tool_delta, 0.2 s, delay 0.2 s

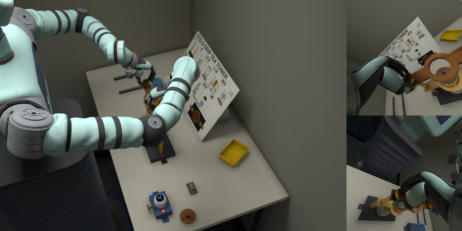R -64 957 890, -1 100 0, -100 -1 9, 31, tips 13 18 105, 18 61 105, 4 61 105. L -118 956 1033, 0 100 -1, -82 -1 -58, 31, tips 13 -17 104, 18 -61 105, 3 -60 105. Base. Camera 2012, -1 75 67, 100 1 0

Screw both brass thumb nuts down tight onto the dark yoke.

R501501499501500490501t500500500i500500500m500500500 L501500500501499491501t500500500i500500500m500500500 B500500500
